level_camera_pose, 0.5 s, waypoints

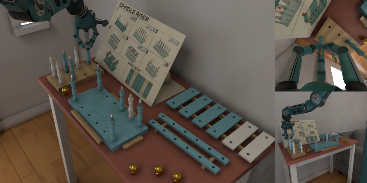R -211 648 1141, 0 100 0, -73 0 -68, 16, tips 0 -16 152, 14 8 153, -14 8 153. Base. Camera 763, 1 62 78, 100 -1 0
R447662535500600500427500432016t500500500i500500500m500500500 B500500500

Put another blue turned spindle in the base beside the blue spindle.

R447658535500600500427500432000t500509495i489494493m511494493
